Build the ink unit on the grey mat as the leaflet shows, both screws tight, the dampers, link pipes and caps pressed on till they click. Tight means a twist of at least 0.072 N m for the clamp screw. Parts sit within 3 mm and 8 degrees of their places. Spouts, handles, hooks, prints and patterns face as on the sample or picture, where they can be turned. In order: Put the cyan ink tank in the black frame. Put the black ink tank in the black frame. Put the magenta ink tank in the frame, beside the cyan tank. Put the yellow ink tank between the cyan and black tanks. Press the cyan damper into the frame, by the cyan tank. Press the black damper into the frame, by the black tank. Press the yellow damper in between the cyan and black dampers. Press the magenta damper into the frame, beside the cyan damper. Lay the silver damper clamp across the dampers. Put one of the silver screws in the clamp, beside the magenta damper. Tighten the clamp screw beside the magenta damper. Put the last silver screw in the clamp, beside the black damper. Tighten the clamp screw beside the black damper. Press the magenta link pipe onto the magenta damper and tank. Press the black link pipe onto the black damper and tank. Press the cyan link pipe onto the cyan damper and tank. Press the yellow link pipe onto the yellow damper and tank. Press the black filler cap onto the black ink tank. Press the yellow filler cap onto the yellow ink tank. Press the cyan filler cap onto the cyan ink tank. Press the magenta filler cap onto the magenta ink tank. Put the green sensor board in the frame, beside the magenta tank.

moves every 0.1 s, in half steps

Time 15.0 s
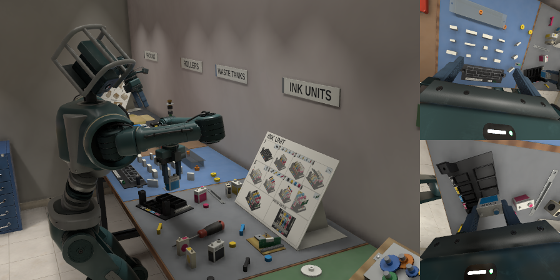C516 R460652653501600499573500569049e498586590 L420599762536593499538484409110e346600771

R496544502e505518511
R498548501e501520513
R500542500
R500530500
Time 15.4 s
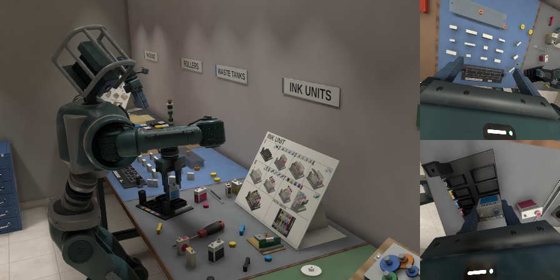C516 R460662654502600499572499569049e499590593 L420600762536593498538484409110e346600771

R500522500
R500520500
R500520500
R500518500
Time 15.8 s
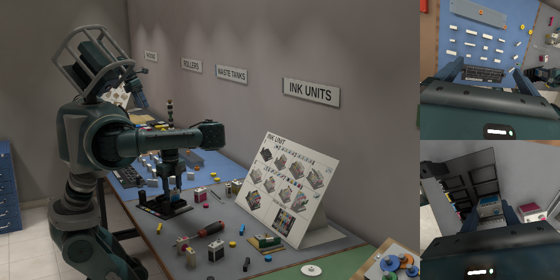C516 R460666654502600499572499569049e499593593 L420599762536593499538484409110e346600771

R500512500
R500504500
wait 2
R500500500500500500510
hold
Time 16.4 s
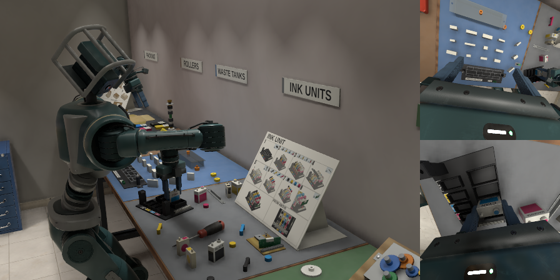C516 R460667654502600499572499569050e499594593 L420599762536593499538484409110e346600771

hold
hold
R500490500
R500472500
